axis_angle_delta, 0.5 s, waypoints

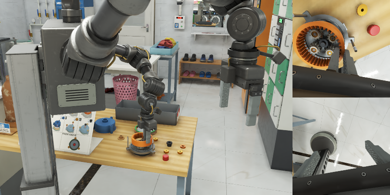R 416 -478 505, 0 0 -100, 0 -100 0, 110. L 377 197 87, 0 0 -100, 28 -96 0, 11. Base. Camera 30 -1045 765, 25 91 -33, 96 -26 1

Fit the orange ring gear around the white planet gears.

right position: 0.0 0.0 0.0
left position: 0.0 0.0 -1.4; rotation: 0.85 -0.53 -0.04 0.1; gripper: 0.0
base: 0.0 0.0 0.0
